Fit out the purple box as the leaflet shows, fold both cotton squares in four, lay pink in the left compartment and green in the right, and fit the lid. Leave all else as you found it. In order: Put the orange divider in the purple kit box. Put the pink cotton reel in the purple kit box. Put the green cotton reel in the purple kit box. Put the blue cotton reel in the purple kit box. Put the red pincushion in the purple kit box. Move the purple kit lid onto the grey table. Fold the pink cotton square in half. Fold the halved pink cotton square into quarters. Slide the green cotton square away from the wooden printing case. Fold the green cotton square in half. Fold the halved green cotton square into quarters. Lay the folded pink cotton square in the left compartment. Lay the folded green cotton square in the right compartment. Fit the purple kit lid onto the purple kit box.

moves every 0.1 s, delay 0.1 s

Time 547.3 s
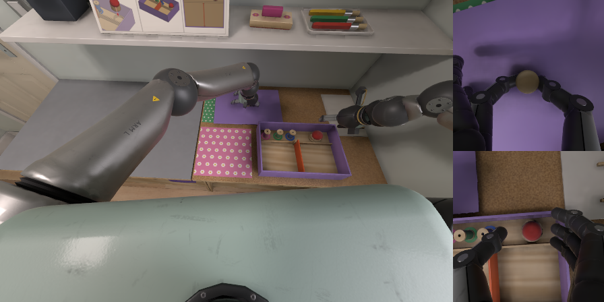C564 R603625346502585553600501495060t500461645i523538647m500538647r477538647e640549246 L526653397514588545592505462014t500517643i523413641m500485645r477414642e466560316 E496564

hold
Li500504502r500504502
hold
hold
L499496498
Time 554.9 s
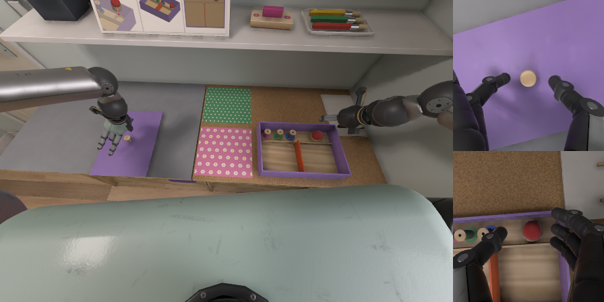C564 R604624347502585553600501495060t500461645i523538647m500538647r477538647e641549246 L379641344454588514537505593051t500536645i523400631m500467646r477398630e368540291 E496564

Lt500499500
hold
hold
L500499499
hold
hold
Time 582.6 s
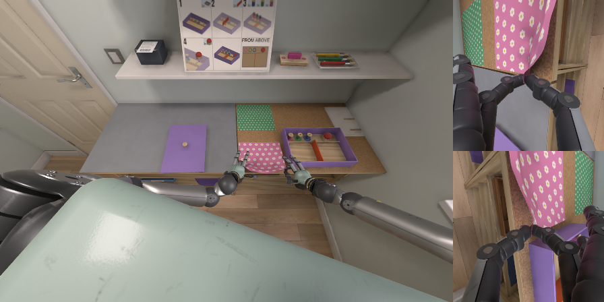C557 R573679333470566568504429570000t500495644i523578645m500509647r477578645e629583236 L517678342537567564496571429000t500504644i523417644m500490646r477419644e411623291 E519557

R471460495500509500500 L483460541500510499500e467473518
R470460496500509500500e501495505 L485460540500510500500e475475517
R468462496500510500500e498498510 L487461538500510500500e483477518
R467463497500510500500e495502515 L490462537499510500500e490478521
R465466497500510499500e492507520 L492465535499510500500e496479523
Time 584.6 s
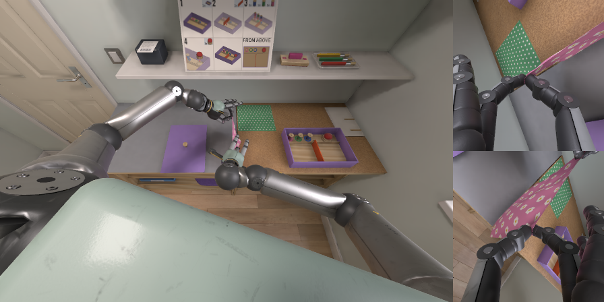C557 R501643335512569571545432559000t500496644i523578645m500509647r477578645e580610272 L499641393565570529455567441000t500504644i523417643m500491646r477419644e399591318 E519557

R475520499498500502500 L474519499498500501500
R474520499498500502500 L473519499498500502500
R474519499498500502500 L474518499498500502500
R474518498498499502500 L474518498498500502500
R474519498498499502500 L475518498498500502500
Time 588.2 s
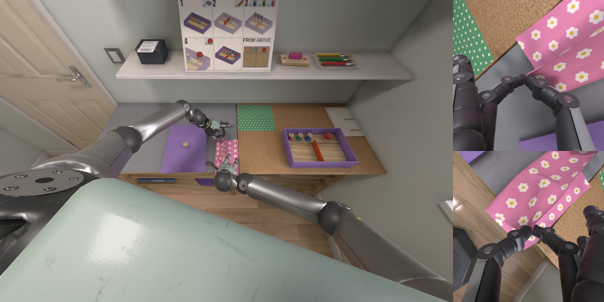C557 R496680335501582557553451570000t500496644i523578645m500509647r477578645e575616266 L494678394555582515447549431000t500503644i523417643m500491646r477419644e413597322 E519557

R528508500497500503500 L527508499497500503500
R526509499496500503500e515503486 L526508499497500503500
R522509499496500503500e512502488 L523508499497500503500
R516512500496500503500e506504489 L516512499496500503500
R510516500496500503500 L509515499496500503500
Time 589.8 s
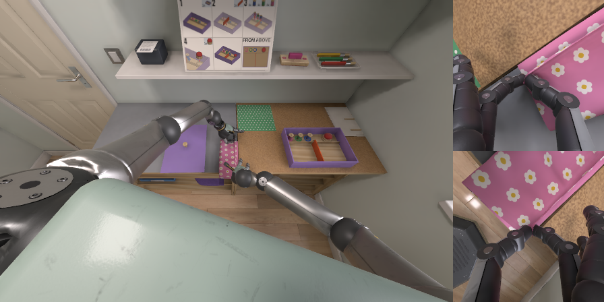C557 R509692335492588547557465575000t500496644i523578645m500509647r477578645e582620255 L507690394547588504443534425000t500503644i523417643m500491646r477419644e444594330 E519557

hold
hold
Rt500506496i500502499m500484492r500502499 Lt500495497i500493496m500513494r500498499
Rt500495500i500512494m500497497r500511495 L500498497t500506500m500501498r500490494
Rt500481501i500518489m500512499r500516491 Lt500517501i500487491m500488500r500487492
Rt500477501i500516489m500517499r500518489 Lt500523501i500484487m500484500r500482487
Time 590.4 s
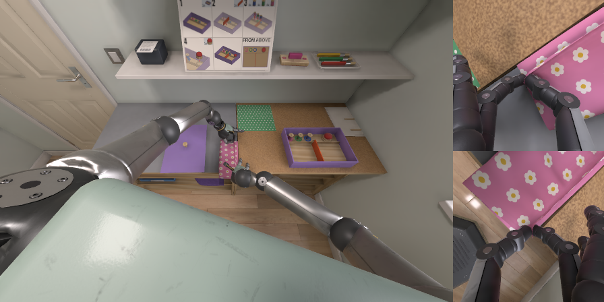C557 R509692335492588547557465575000t500494644i523585642m500509647r477584642e582620255 L507690394547588504443534425000t500506644i523413641m500490646r477414641e444594330 E519557

Rt500480501i500512491m500518501r500513491 Lt500521501i500487490m500484501r500486489
Rt500489500i500510492m500510501r500510492 Lt500513500i500492493m500491500
Ri500506495 Lt500506500i500494494m500497500
Li500496496
R502499499i500501499 L501499498t500502500i500497498
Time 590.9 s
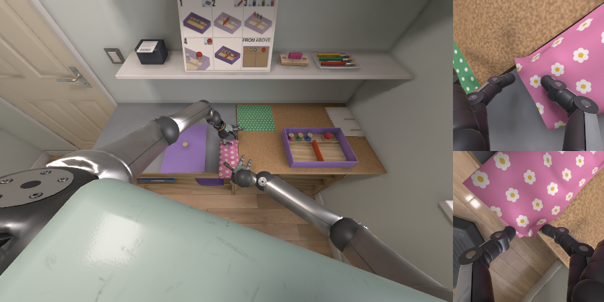C557 R509692335492588547557465575035t500473645i523602630m500526647r477601631e582620255 L507690394547588504443534425035t500527645i523401632m500474646r477398629e444594330 E519557

R504499499 L503499500t500502500
R506499499 L506499501i500496497
R508499499 L507499501i500498498
R510498499 L509498502
R512497499 L512498501
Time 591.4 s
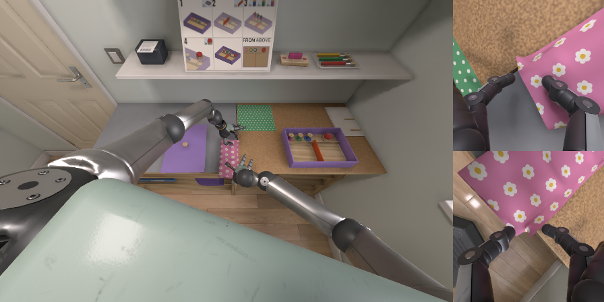C557 R512692335492588547557465575036t500472645i523602629m500526647r477601630e584620254 L510690395547588504443534425036t500528645i523398630m500474646r477397629e453591331 E519557

R515497499 L514496503i500498498
R516497499e509497498 L514495504501499500500i500497497e523493498
R516496499e509490499 L514495503e522492495
R516493501500500500500e509490498 L518493502t500500501e523493493
R516494498 L519494499e516498496
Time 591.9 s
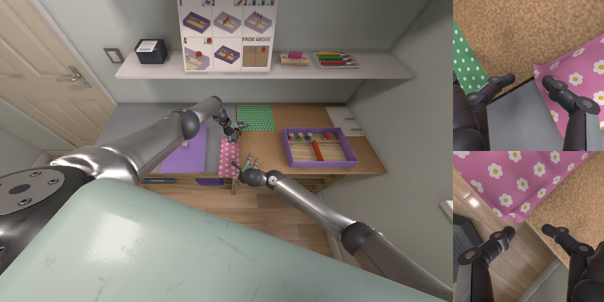C557 R520691335492588547557465575036t500472645i523602629m500526647r477601630e590619251 L517689398547588505444534425036t500528645i523400631m500474646r477397629e466587329 E519557

R516487499 L518487500t500499500e508494501
R512481499 L512482500e491489509
R507474499 L506474498e472483517
R502470500 L501467498e466481518
R500471500 L499467497e474485512
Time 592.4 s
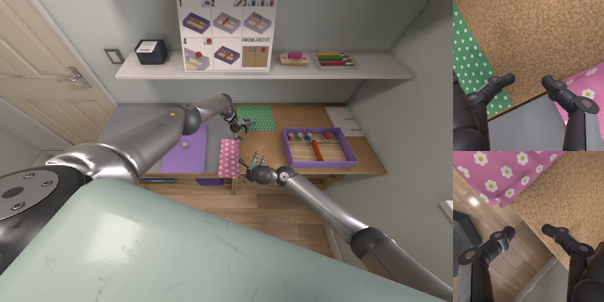C557 R526682335492588547557466575036t500472645i523602629m500526647r477601630e592618249 L524681399546588505443534425036t500528645i523400631m500474646r477397629e460582334 E519557

R500478499 L500475497
R501489499 L501487497500501500500
hold
L501500497
hold
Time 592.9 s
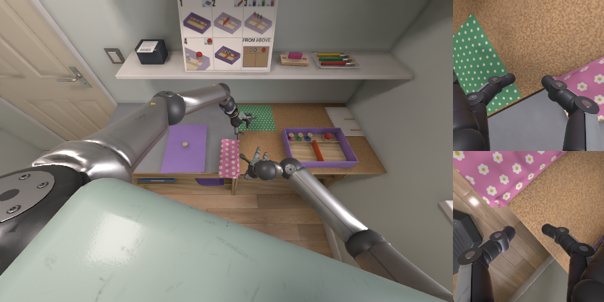C557 R527673335492588546557466575036t500472645i523602629m500526647r477601630e590620249 L525671399547588505443534425036t500527645i523400631m500474646r477397629e452577337 E519557

hold
hold
R499499499 L498499498
R499499499
hold
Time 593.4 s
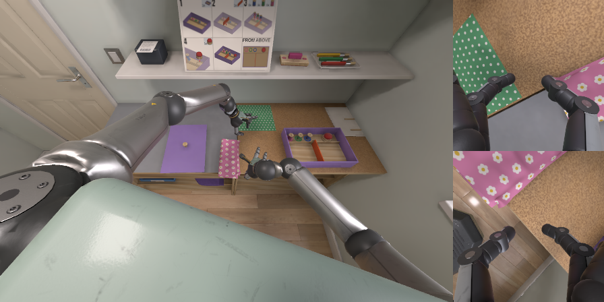C557 R526673335492588546557466575036t500472645i523602629m500526647r477601630e590620249 L524672399547588505443534425036t500527645i523400631m500474646r477397629e451577337 E519557

hold
R499499497502498500500t500497500m500503500 L492500488501498498500t500504500m500496500
R499500496503495500500t500493500m500507500 L485498480503496497500t500507500m500493500e447515497
R498500496505493500500t500490500m500510500 L478496476505495496500t500510500m500490500e438519491
R497499495507491501500t500489500m500511500 L474495471506494495500t500512500m500489500e435521482
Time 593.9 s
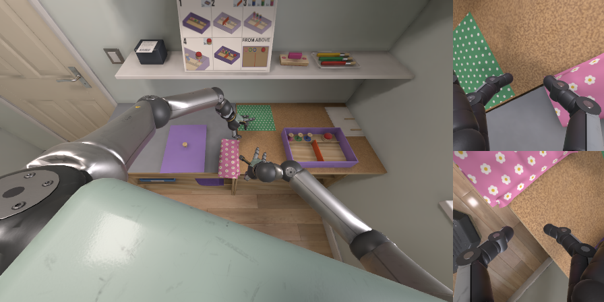C557 R526674334489586549552463577047t500467645i523602629m500532647r477601630e595618248 L519671392549586511448539424047t500533645i523400631m500468646r477397629e432582335 E519557

R498499494508489501500t500490500m500509500 L470496466507492494500t500510500m500491500
R498499493509486501500 L468494463507491493500
R498500492511484502500 L466494460508491493500
R498500491512483502500 L465495458508491492500
R498500491513482501500 L466496457508490492500
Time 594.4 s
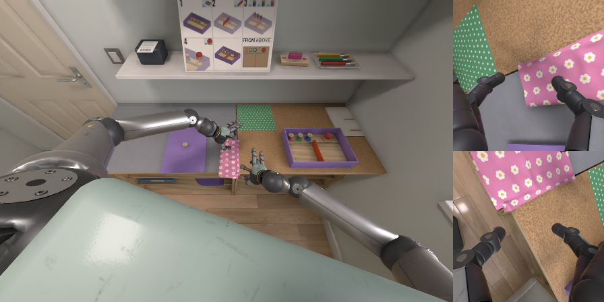C557 R524673332473576559532449580064t500458645i523602629m500540647r477601630e608611242 L501669373556577531466555423065t500542645i523400631m500460646r477397629e396588319 E519557

R497500492513481502500 L466496457508490492500e453492464
R497500492513481502500 L465496457508491492500
R497501493513483502500 L465496457509491492500
R496503492512484502500 L466498456509491492500
R494507495509486501500 L474504458508491493500
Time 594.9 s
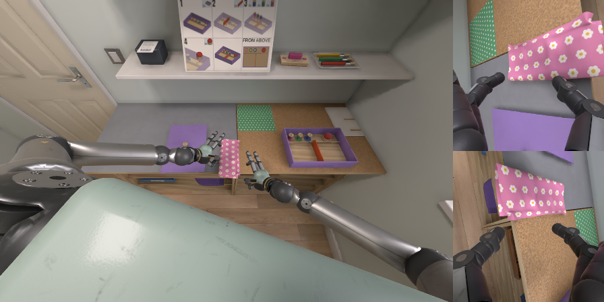C557 R522674328451560563508431572065t500458645i523602629m500540647r477601630e614607236 L483666351559563552489569428065t500542645i523400631m500459646r477397629e374583300 E519557

R490514497507489501500 L484514458507492494500
R488519500505493501500e490508507 L499523467505495496500
R487521501503496501500e488509508 L513530476503497498500
R488520502 L521532482
R489520501 L522531485
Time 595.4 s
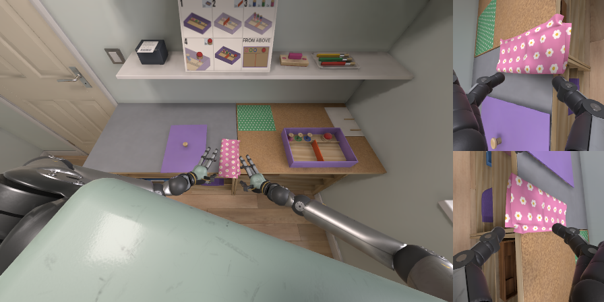C557 R515683329442555561500426567065t500458645i523602629m500540647r477601630e608611239 L483678336557555561500574433065t500542645i523400631m500459646r477397629e378597291 E519557

R489519501 L521528486e523528497
R490517501 L519524487e522524498
R494510500 L512514492
L505506496
hold
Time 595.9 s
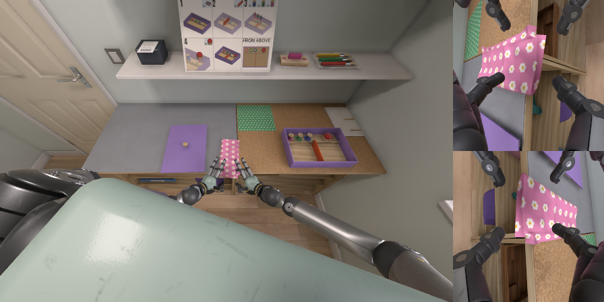C557 R511691329442555561500426567065t500458645i523602629m500540647r477601630e603615241 L491689331557555561500574433065t500542645i523400631m500459646r477397629e386607290 E519557

hold
L500499499
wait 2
R501500500 L501500500
hold
L501499500
hold
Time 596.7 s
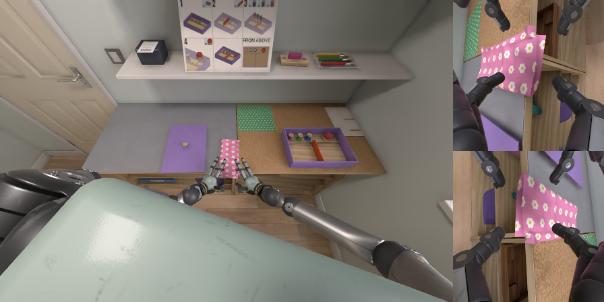C557 R511691330443555561500426567065t500458645i523602629m500540647r477601630e603615241 L491689332557555561500574433065t500542645i523400631m500459646r477397629e387607290 E519557

hold
R500509501 L499510501
R500519504 L499519504
R499522507 L500520507
R500518510 L499515510
R500511513 L499510513
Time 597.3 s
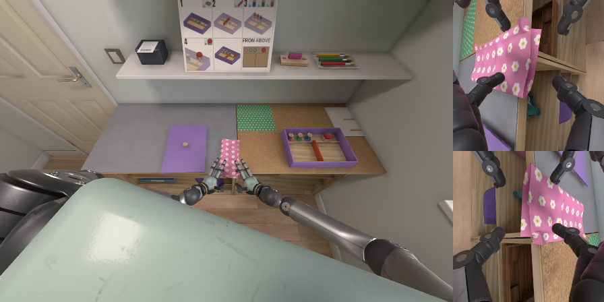C557 R511699332442555561500426567065t500458645i523602629m500540647r477601630e597618243 L491696334557555561500574433065t500542645i523400631m500459646r477397629e390610290 E519557

R500503515 L499506514
R500498515 L500501514
R500496514 L501496513
R500494512 L500494512
R500492510 L499494510
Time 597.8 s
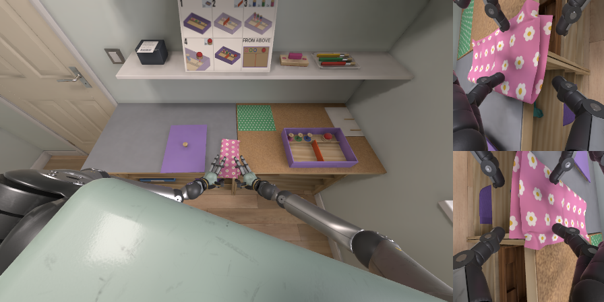C557 R511700340442555561500426567065t500458645i523602629m500540647r477601630e594618248 L491698342557555561500574433065t500542645i523400631m500459646r477397629e391609292 E519557

R501495505 L499495505
hold
hold
L501499499
hold
hold
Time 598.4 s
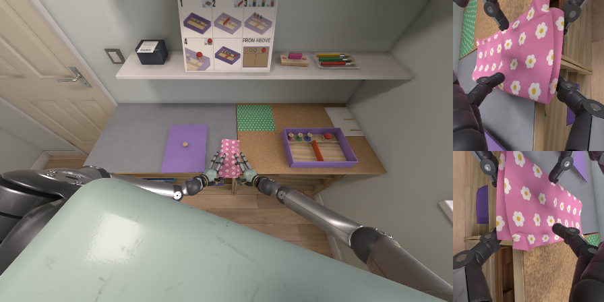C557 R511698343443555561500426567065t500458645i523602629m500540647r477601630e594618249 L491696344557555561500574433065t500542645i523400631m500459646r477397629e390609293 E519557

R500499498t500501500m500499500 L500499498t500499500i500498498m500501500
R500498497t500505500m500495500 L500498497t500495500m500505500
R500498496e503498502 L500498496
R500498496t500505500m500495500 L501498496t500495500m500505500
R500498496t500505500m500495500 L501499496t500495500i500497497m500505500
R500499496t500505500m500495500 L500499497t500495500m500505500
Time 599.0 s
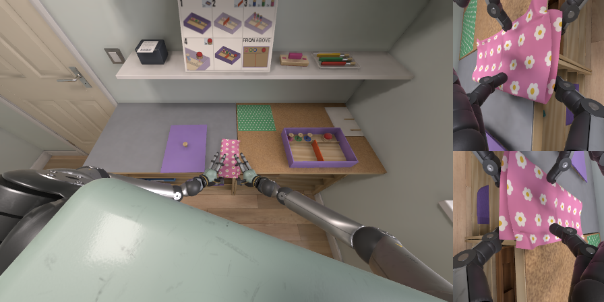C557 R511698341443555561500426567056t500462645i523602629m500536647r477601630e595617249 L491696343557555561500574433056t500538645i523401632m500464646r477397629e390609292 E519557

R501499497t500505500m500495500 L500499496t500495500m500505500e501499503
R501499497t500505500m500494500 L500498496t500495500m500505500
R501499496t500505500m500494500 L500498497t500495500m500505500
R500498496t500505500m500494500 L500499497t500495500m500505500
R500498496t500505500m500494500 L500499496t500495500m500505500
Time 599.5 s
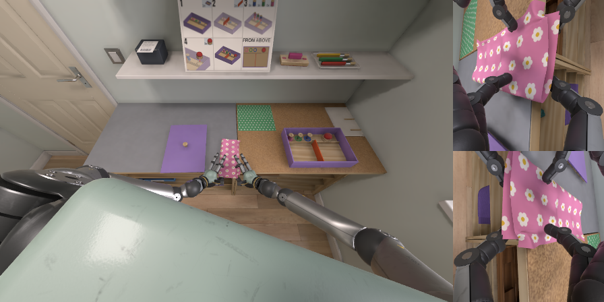C557 R511698340443555561500426567043t500468645i523602629m500528647r477601630e596617248 L491695342557555561500574433044t500532645i523401632m500471647r477397629e390608293 E519557

R500499496t500505500m500494500 L501499496t500495500m500505500
Rt500505500m500494500 L501499496t500495500m500505500
R500499497t500505500m500494500 L501499496t500495500m500505500
R500499496t500505500m500494500 L500499496t500495500m500505500
R501499496t500505500m500494500 L500499497t500495500m500505500
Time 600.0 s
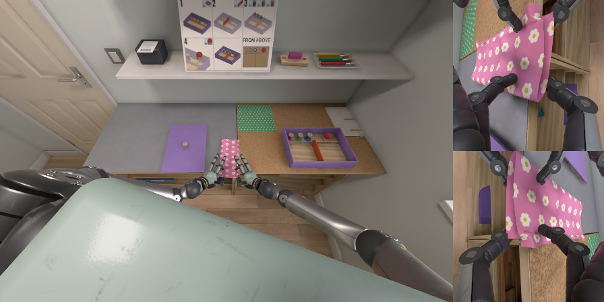C557 R511697339443555561500426567027t500475645i523602629m500520647r477601630e596617247 L491695340557555561500574433030t500525645i523401632m500478646r477397629e390608292 E519557

R500499496t500505500m500494500 L500499497t500495500m500505500
R500499496t500505500m500494500 L500499496t500495500m500505500
R500500496t500505500m500494500 L500499496t500495500m500505500
R500500496t500505500m500494499 L500499496t500495500m500505500
R500499497t500505500m500493499 L500500497t500495500m500505500
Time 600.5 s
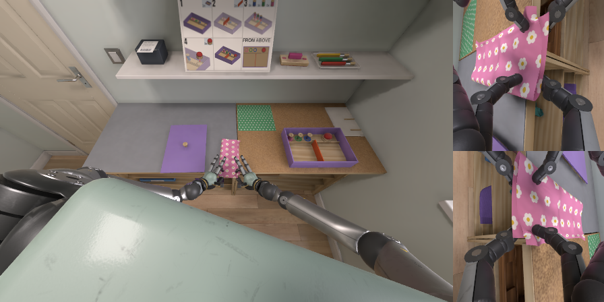C557 R511697337443555561500426567012t500482645i523602629m500511647r477601630e597617246 L491695339557555561500574433016t500518645i523401632m500485647r477397629e389609292 E519557

Rt500505500m500494500 L500500497t500495500m500505500
Rt500505500m500499500 Lt500495500m500505500
R501500498t500505500 Lt500495500m500505500
Rt500505500 Lt500495500m500505500
R500498499t500505500m500500499 L500498499t500495500m500501500
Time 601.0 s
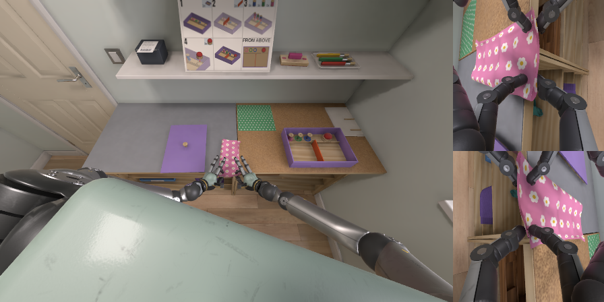C557 R511697336443555561500426567002t500489645i523602629m500508647r477601630e597617246 L491695338557555561500574433002t500511645i523401632m500492647r477397629e389609291 E519557

R500489496497500500500t500505500 L500489497497500500500t500495500
R500479494494500499500t500506500 L501479494495500500500t500494499
R501474492494500499500t500506499 L501473493494500500500t500494499m500500499
R500473491493499500500t500502499m500496499 L501473492493500500500t500497499m500504499
R500471493492500500500t500505497i500498502m500489496r500500499e514486506 L501472493492500500500t500495497i500497498m500510496r500502502
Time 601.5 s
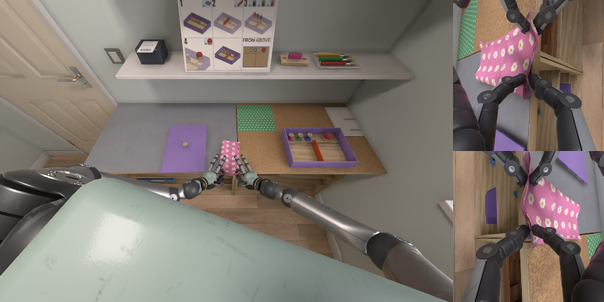C557 R511689333443560556500431573000t500494646i523602629m500511648r477601630e603613245 L491687336557560556500569427000t500507646i523401632m500490648r477397629e384602293 E519557

R500470494492500500500t500509495i500496504m500483493r500497503e513485508 L501470493492500500500t500491495i500501500m500517493r500505504
R500469493492500500500t500512494i500494505m500480491r500494505e512485509 L501468494492500500500t500488494i500504503m500520491r500506505
R500468493492500500500i500494505m500481491r500493505 L500468494492500500500i500506505r500506505
R500467494492499500500i500494505r500493505 L500467495492500500500i500506505r500506505
R500468494492499500500i500494505r500493505 L501467495492500500500i500507505r500507505
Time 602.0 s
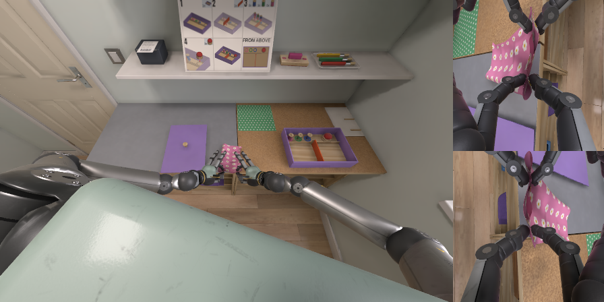C557 R511672330443567547500443582000t500493646i523596634m500510647r477594636e610605250 L491671332557567547500557418000t500508645i523404635m500491647r477404634e377590297 E519557

R500468495492500500500i500493505r500493504 L501468495492500499500i500506504r500507505e493475512
R500473495492500500500r500494504 L501473495492500499500i500505503r500507504e495479511
R500483497r500495503 L500484497i500505503r500507504
Ri500497502r500495502 Li500505503r500507504
Ri500496502r500497501 Li500505503r500507504
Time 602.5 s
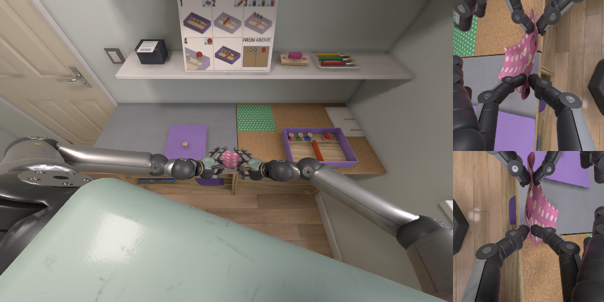C557 R511660328443572539500453588000t500493646i523589640m500510647r477585642e612600254 L491658330557572539501547412000t500508645i523413641m500491647r477414641e374581300 E519557

Rr500497501 Li500504502r500507503
Rr500496502
Ri500496502r500495502 Li500502501r500503501
Ri500496502 Li500502501
Ri500496502 Li500503501
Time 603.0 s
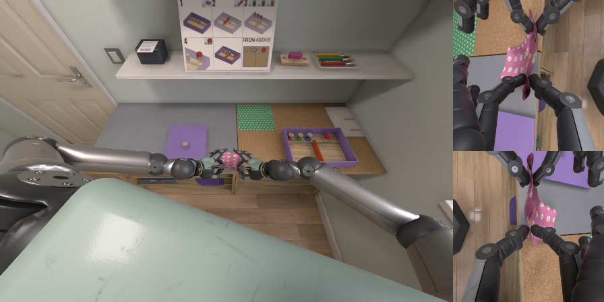C557 R511660328443572539500453588000t500493646i523583643m500510647r477578645e612600254 L491658330558572539500547412000t500508645i523418644m500491647r477422645e374581300 E519557

Ri500497501 Li500502501
Ri500497501 Li500502501
Ri500497501 Li500502501
hold
Li500501500
Li500501500
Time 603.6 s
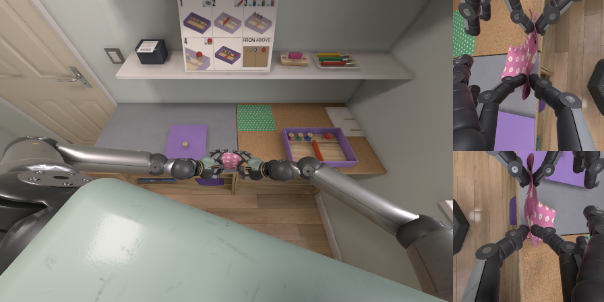C557 R511660328443572539500453588000t500493646i523578645m500510647r477577645e612600254 L491658330558572539500547412000t500508645i523423645m500491647r477422645e374581300 E519557

hold
hold
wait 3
R501494495 L501493495
R501488491 L501488491
R501486489 L500486489
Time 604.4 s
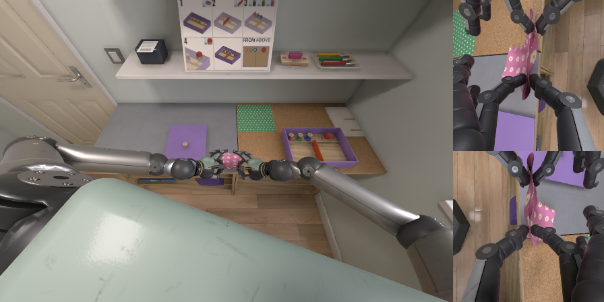C557 R511658327443572539500453588000t500493646i523578645m500510647r477577645e613599254 L491656329558572539501547412000t500508645i523423645m500491647r477422645e373581300 E519557

R500487489 L500487489
R500491493 L500491493
hold
hold
hold
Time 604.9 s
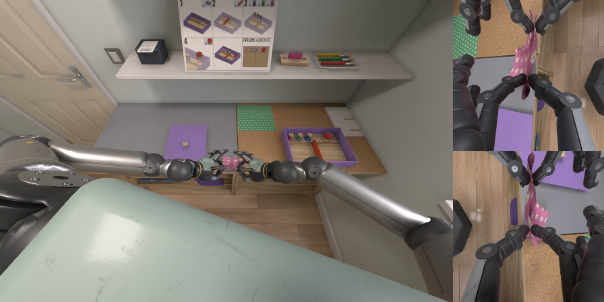C557 R511654324443572539500453588000t500493646i523578645m500510647r477577645e614598253 L491652326558572539500547412000t500508645i523423645m500491647r477422645e372579300 E519557

hold
hold
hold
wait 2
R500510501499500500500 L500510501
R500521504e495504501 L500521504499500501500
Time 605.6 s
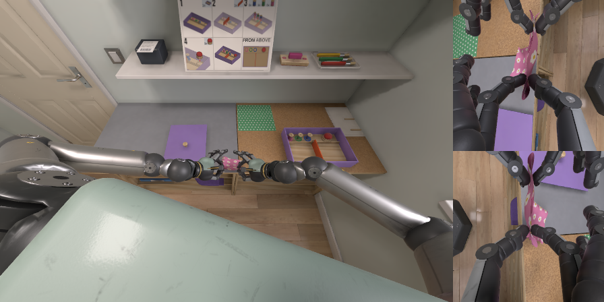C557 R511654324443572538500453588000t500493646i523578645m500510647r477577645e614599253 L491652326558572539501547412000t500508645i523423645m500491647r477422645e373580299 E519557

R500525505 L500525505
R501524506499500500500 L500524505499500500500
R500524505 L500524505
R500524505 L500524505499500500500
R501525505 L500525504
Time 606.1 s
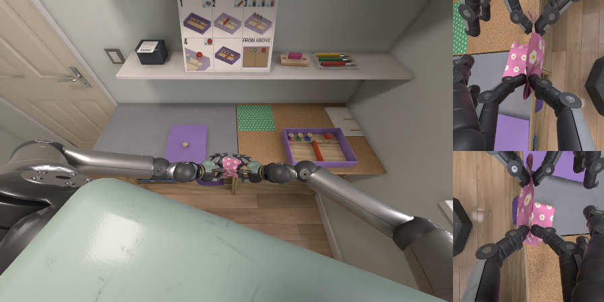C557 R511669328443573537499455589000t500493646i523578645m500510647r477577645e609603253 L491667330557573537500545411000t500508645i523423645m500491647r477422645e376587299 E519557

R501524505499500500500 L500524505
R501523505 L500524505499500500500
R500521505 L500522504
R500513502 L499513502
hold
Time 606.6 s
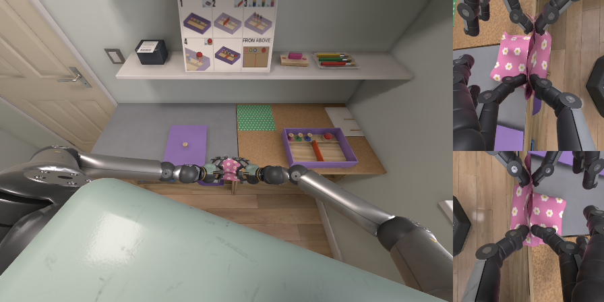C557 R511681331443574536499456590000t500493646i523578645m500510647r477577645e605607254 L491679333557574536500544410000t500508645i523423645m500491647r477422645e379592299 E519557

hold
L501499498
hold
hold
hold
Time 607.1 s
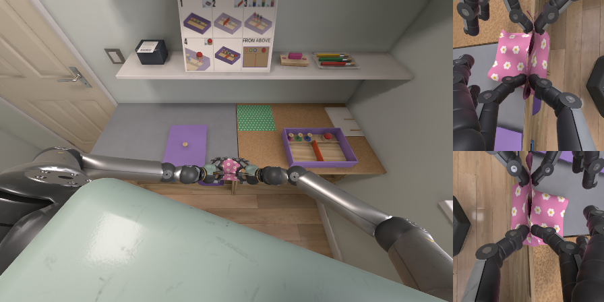C557 R511682331443574536499456590000t500493646i523578645m500510647r477577645e605607254 L491680333557574536500544410000t500508645i523423645m500491647r477422645e380592299 E519557

hold
R500499509496500500500 L500499508497500500500
R500499518493500500500e489493525 L500499518494500500500e505493514
R501499522493500500500e487492527 L500500523493500500500
R501501522493500500500e485493525 L500501522492500500500
R500502520493500500500e483494525 L500502520492499500500
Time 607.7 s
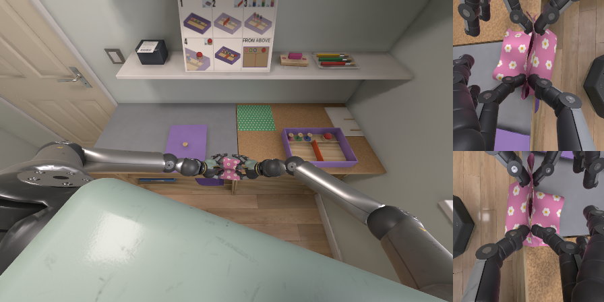C557 R511682338442576529499464593000t500493646i523578645m500510647r477577645e599605264 L491680340558576530500536407000t500508645i523423645m500491647r477422645e382590304 E519557

R500503519494500500500e481493524 L499503519494499500500
R500505519494500500500 L500504518494500500500
R500506518494500499500 L501505518494500500500
R501507517494500499500 L500507518494500500500
R501507516494500500500 L500508516494500500500
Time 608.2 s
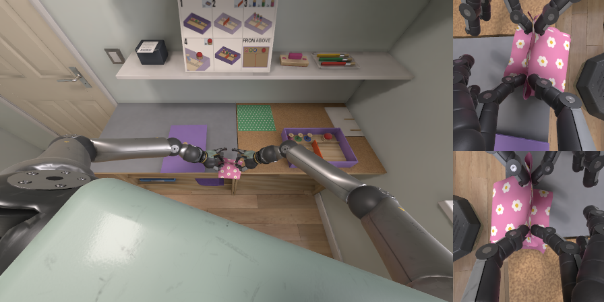C557 R511685348442579520499475597000t500493646i523578645m500510647r477577645e590602274 L491683350557579521501525403000t500508645i523423645m500491647r477422645e386590309 E519557

R501508515494501500500 L500508515494500500500
R501507512495501499500 L501507512495500500500
R500504506497500500500 L500504507497500500500
R500500501
hold
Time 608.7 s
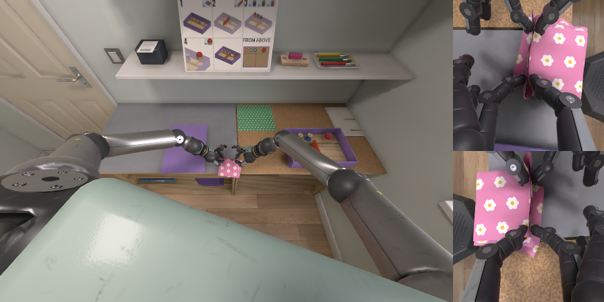C557 R511689355442581513500484599000t500493646i523578645m500510647r477577645e578598283 L491687357558581513500516401000t500508645i523423645m500491647r477422645e392592312 E519557

R501498498
hold
hold
hold
hold
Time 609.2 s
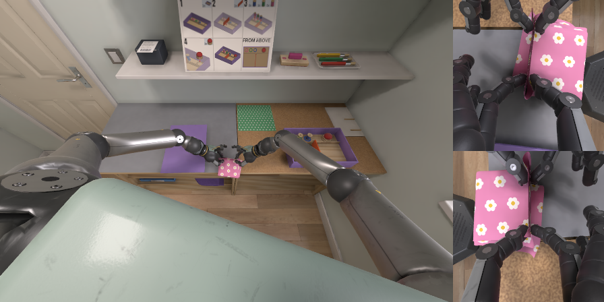C557 R511689355442581513500484599000t500493646i523578645m500510647r477577645e578598284 L491687357558581513500516401000t500508645i523423645m500491647r477422645e392592312 E519557

hold
hold
hold
hold
hold
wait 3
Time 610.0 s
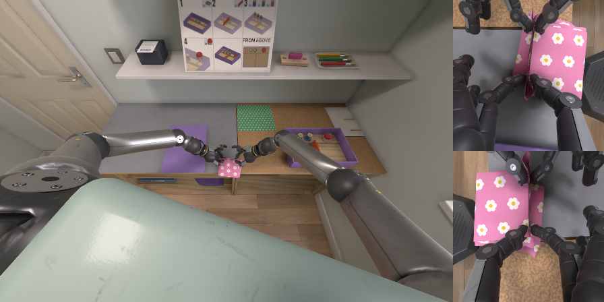C557 R511689355442581513500484599000t500493646i523578645m500510647r477577645e578598284 L491687357558581513500516401000t500508645i523423645m500491647r477422645e392592312 E519557

hold
hold
R500499501t500508496i500503499m500485493r500504499 L501499502t500492496i500497499m500514493r500497499
R500499504t500494498i500512494m500500497r500514493 L501499504t500506499i500487493m500499498r500487493
R501499505t500479499i500518490m500516499r500518490 L500499505t500520499i500482490m500483499r500483490
R501499505t500476500i500518488m500521500r500519487 L500499505t500524500i500486492m500478500r500480487
